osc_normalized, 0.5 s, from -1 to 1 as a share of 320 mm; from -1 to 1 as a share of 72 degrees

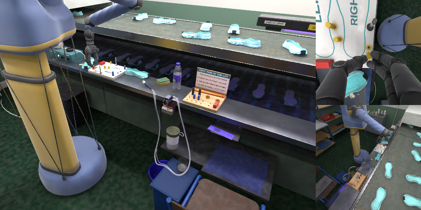R 491 -22 827, -8 0 -100, -96 25 8, 0, tips 0 -13 176, 15 15 178, -15 6 176. Base. Camera -1011 -1080 1562, 80 24 -55, 30 -96 1

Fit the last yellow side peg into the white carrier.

[-0.016, -0.040, -0.026, -0.004, 0.021, 0.000, 1.00, 0.000, 0.000, 0.000, 0.000, 0.000, 0.000, 0.000, 0.000, 0.000, 0.000, 0.000, 0.000]
